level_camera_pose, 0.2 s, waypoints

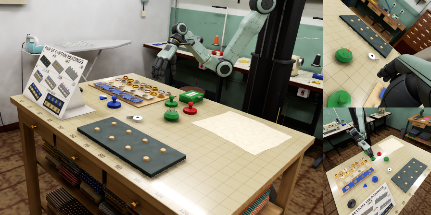R 59 431 1549, 0 100 0, -57 0 -82, 115, tips 19 -13 148, 27 125 149, 5 126 150, -16 126 145. Base. Camera 595, 3 37 93, 100 -7 0
R515608637500600500443500418115t500500500i500500500m500500500r500500500 B500500500

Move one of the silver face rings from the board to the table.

R515608637500600500442500419115 B500500464
